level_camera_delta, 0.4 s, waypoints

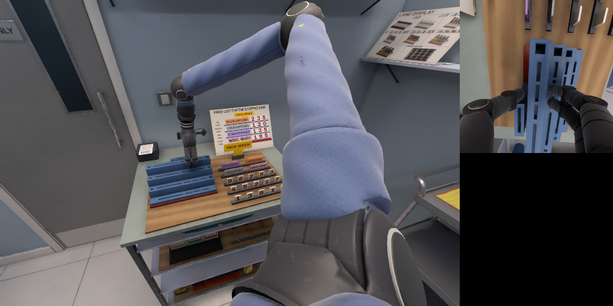R -197 517 715, -5 100 -2, 30 0 -95, 45, tips 0 -34 176, 15 34 178, -15 33 178. Base. Head -51 33. Camera 1516, 0 56 83, 100 0 0

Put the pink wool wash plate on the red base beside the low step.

R521457505500500502491t500508500i500492500m500491500 B500500500
